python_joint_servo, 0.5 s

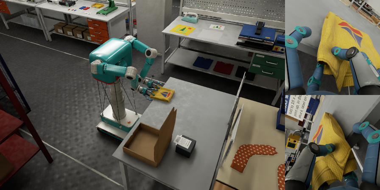R joints 98 5 -135 101 -164 96 171, 506 -55 818, 98 4 -17, -18 26 -95, 4, tips 0 -2 120, 52 0 123, 0 15 124, -69 0 123. L joints 98 5 -135 102 -164 97 142, 503 64 816, 98 -2 -18, 17 -26 95, 5, tips 0 6 122, 54 0 124, 0 -12 123, -70 0 123. Torso joints 393. Base. Camera 1166 -1385 2131, -38 65 -66, 87 49 -3
right.servo_j([1.703, 0.085, -2.349, 1.766, -2.869, 1.684, 2.984])
right.gripper.move(0.004)
right.move_thumb(0.000, -0.002, 0.120)
right.move_index(0.052, 0.000, 0.123)
right.move_middle(0.000, 0.015, 0.124)
right.move_ring(-0.069, 0.000, 0.123)
left.servo_j([1.703, 0.093, -2.357, 1.788, -2.859, 1.694, 2.475])
left.gripper.move(0.005)
left.move_thumb(0.000, 0.006, 0.122)
left.move_index(0.054, 0.000, 0.124)
left.move_middle(0.000, -0.012, 0.123)
left.move_ring(-0.070, 0.000, 0.123)
torso.move(0.393)
base.move(0.000, 0.000, 0.000)

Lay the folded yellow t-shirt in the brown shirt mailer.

right.servo_j([1.802, 0.206, -2.251, 1.889, -2.835, 1.618, 2.900])
right.gripper.move(0.000)
right.move_thumb(0.000, 0.004, 0.116)
right.move_middle(0.000, -0.001, 0.116)
right.move_ring(-0.070, 0.000, 0.123)
left.servo_j([1.837, 0.173, -2.296, 1.904, -2.780, 1.620, 2.446])
left.gripper.move(0.000)
left.move_thumb(0.000, -0.003, 0.117)
left.move_index(0.051, 0.000, 0.123)
left.move_middle(0.000, 0.004, 0.115)
torso.move(0.392)
